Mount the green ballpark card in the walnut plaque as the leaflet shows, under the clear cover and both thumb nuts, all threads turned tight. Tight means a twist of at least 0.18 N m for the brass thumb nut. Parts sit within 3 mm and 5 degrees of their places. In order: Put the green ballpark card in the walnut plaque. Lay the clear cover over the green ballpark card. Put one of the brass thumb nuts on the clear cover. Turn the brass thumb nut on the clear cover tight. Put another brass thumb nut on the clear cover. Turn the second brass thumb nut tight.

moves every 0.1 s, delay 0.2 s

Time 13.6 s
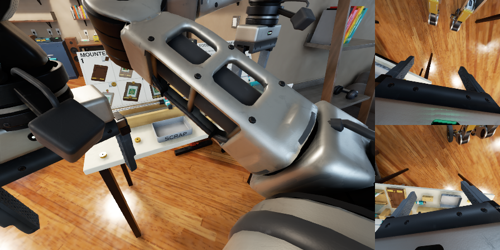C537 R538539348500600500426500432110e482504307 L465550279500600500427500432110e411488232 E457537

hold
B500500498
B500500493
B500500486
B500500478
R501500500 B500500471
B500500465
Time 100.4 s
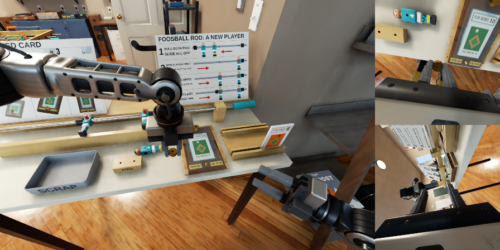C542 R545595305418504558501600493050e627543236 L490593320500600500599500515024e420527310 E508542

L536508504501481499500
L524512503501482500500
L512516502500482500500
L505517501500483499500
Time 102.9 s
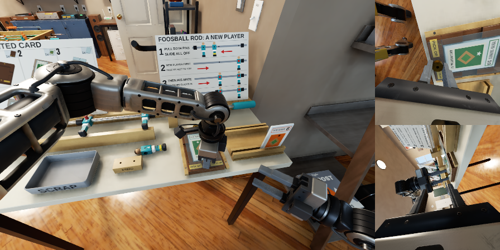C542 R545595305418504558501600494050e627543236 L514608322501600500523500597024e444536315 E507542

L500503500500555500500
L500503500500556500500e500498500
L500503500500556500500
L500503501500556500500
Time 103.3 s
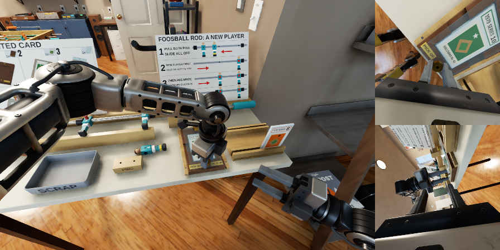C542 R545595305418504558501600494050e627543236 L514608322500600500570500572023e444536315 E507542

L500503501500556500500
L500503501501556500500
L500503501501556500500
L500503501500556500500
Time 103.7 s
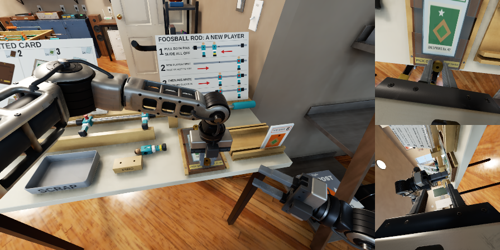C542 R545595305418504558501600494050e627543236 L514608322500600500600500496023e445536315 E507542

L500503501500556500500
L501503500500557500500
L501503500500557500500e501497500
L501503500500556500500
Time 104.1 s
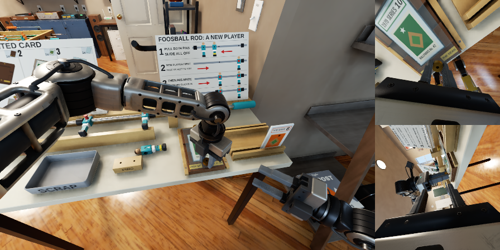C542 R545595305418504558501600494050e627543236 L514608322500600500564500423023e444536315 E507542

L501503500500556500500
L501503500500556500500
L501503500500556500500
L501503500500557500500
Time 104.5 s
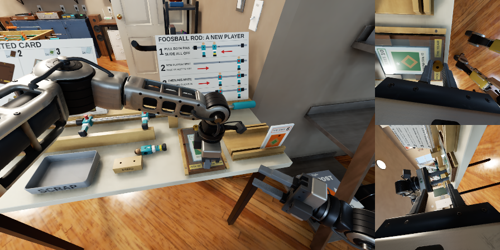C542 R545595305418504558501600494050e627543236 L514608322500600500486500401023e445535315 E507542

L501503500500557500500
L501503500500556500500
L501503500500556500500
L500503500500556500500
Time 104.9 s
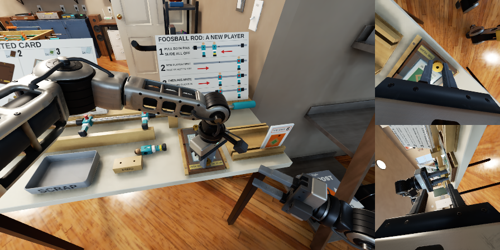C542 R545595305418504558501600494050e627543236 L514608322500600500417500444023e445535315 E507542

L500503499500556500500
L500503499500556500500
L500503499500557500500
L500503500500549500511e500498500
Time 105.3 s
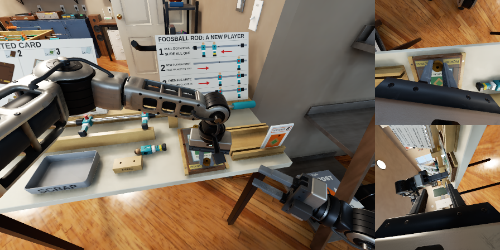C542 R545595305418504558501600494050e627543236 L514608322500600500403500524023e445535315 E507542

L500503500500510500500
L500501500500468500500
L500499500500448500500
L500500500500445500500
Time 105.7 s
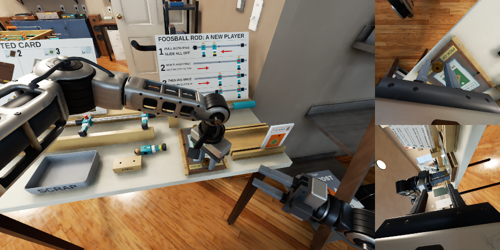C542 R545595305418504558501600493050e627543236 L514609322500600500430500571034e445534314 E507542

L500500500500445500500
L500500500500444500500
L500500500500444500500
L500500500500444500500e499496500
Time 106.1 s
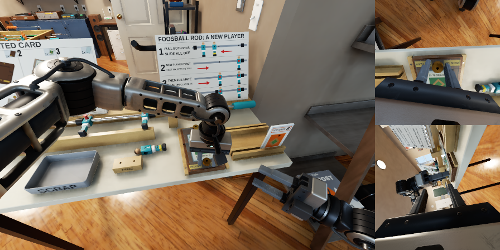C542 R545595305418504558501600493050e627543236 L514609322500600500400500500034e445535314 E507542

L500500500500445500500
L500500500500445500500
L500499500500444500500
L500499500500444500500
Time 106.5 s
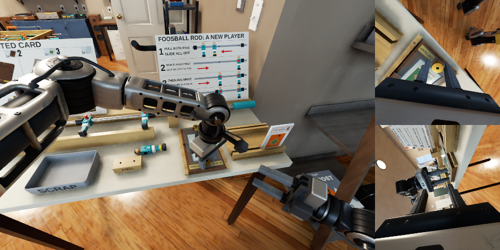C542 R545595305418504558501600494050e627543236 L514609322500600500434500425034e445534315 E507542

L500500500500445500500
L500500500500445500500
L500500500500445500500
L500500500500445500500
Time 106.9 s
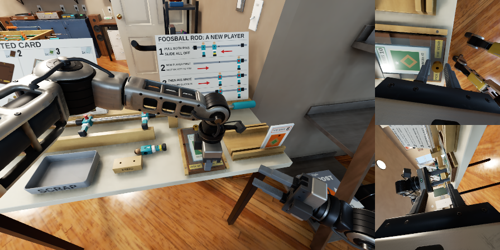C542 R545595305418504558501600494050e627543236 L514608322500600500511500401034e445535315 E507542

L500500500500444500500
L500500500500444500500
L500500500500445500500
L500500500500445500500e500499500
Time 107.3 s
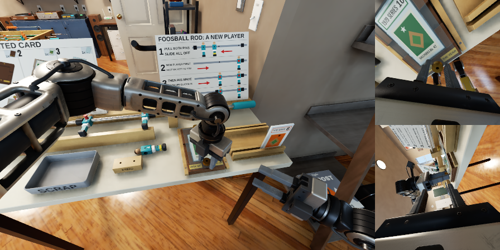C542 R545595305418504558501600493050e627543236 L514608322500600500581500442034e444536314 E507542

L500500500500444500500
L500499500500444500500
L500500499500445500500
L500500500500445500500
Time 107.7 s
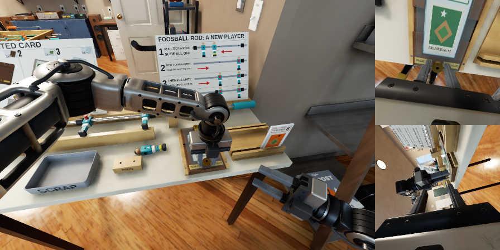C542 R545595305418504558501600494050e627543236 L514608322500600500598500522034e444536314 E507542

L500500500500444500500e500499500
L500500500500448500500
L500500500500468500500
hold
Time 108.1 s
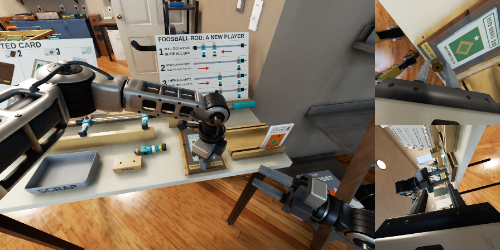C542 R545595305418504558501600493050e627543236 L514608322500600500549500587034e444536314 E507542

hold
L500500500499500500479
hold
L500500500500500500500
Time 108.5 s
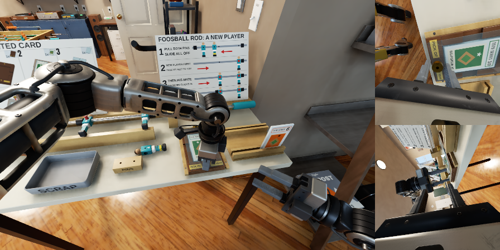C542 R545595305418504558501600493050e627543236 L514608322500600500523500597034e444536314 E507542

hold
L500500500500504500500
L500500500500523500500
L500500500500544500500
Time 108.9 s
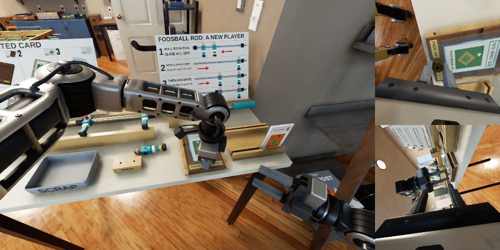C542 R545595305418504558501600493050e627543236 L514608322500600500523500597025e444536314 E507542

L500500500500554500500
L500500500500555500500
L500500500500555500500
L500500500500556500500
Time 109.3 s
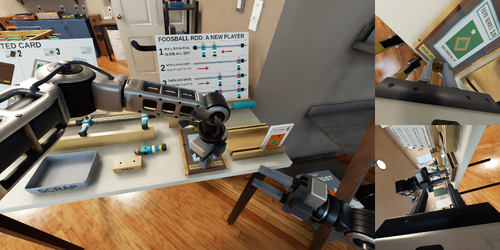C542 R545595305418504558501600493050e627543236 L514608322500600500577500563025e444536314 E507542

L500500500500556500500e500497500
L500500500500555500500
L500500500500555500500
L500500500500556500500
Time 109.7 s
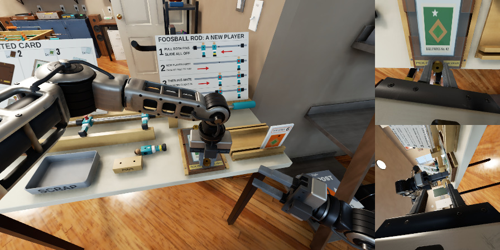C542 R545595305418504558501600494050e627543236 L514609322500600500599500485025e445536314 E507542

L500500500500556500500
L500500500500556500500
L500500500500555500500
L500500500500555500500
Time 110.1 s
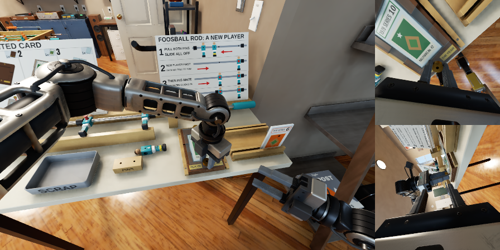C542 R545596305418504558501600494050e627543236 L514609322500600500555500417025e445536314 E507542

L500500500500556500500
L500500500500556500500
L500500500500555500500
L500500500500555500500e499497500
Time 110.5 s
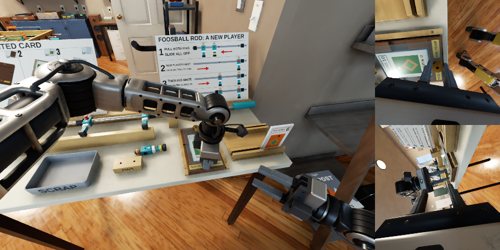C542 R545596305418504558501600493050e627543236 L514609322500600500475500403025e445536314 E507542

L500500500500556500500
L500500500500556500500
L500500500500555500500
L500500500500555500500
